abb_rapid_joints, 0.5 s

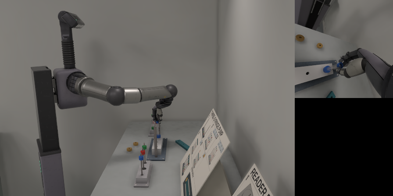R joints 72 72 105 83 -58 -89 -93, 441 -300 136, 0 0 -100, -21 98 0, 14, tips 13 26 104, 20 52 105, 5 52 105, -9 34 55. Torso joints 804. Base. Camera -221 -1709 604, 39 90 -21, 91 -40 -4
MoveAbsJ [72.2,71.8,105.0,82.9,-58.2,-88.7,-93.1], vmax, fine, tool0;
g_MoveTo 13.9;
Set_thumb [12.8,25.6,104.2];
Set_index [20.3,52.4,105.2];
Set_middle [4.8,51.8,104.8];
Set_ring [-8.6,34.0,54.9];
Set_torso [804.1];
Set_base [0.0,0.0,0.0];

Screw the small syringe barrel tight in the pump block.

MoveAbsJ [70.9,79.6,103.8,91.8,-57.6,-73.3,-76.1], vmax, fine, tool0;
g_MoveTo 0.0;
Set_thumb [13.0,33.4,102.5];
Set_index [19.4,47.8,104.6];
Set_middle [5.0,48.1,104.3];
Set_ring [-8.6,34.0,53.9];
